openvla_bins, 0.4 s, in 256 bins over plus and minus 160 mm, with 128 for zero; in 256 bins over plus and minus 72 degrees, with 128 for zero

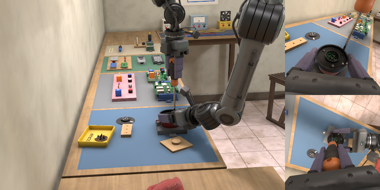R 112 -75 1230, 3 95 32, 59 24 -77, 33. L 105 71 1247, -47 4 88, 86 -20 47, 81. Base. Camera 544, -4 -94 -33

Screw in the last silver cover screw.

127 122 126 127 97 117 53 128 128 128 128 128 128 195 128 128 128
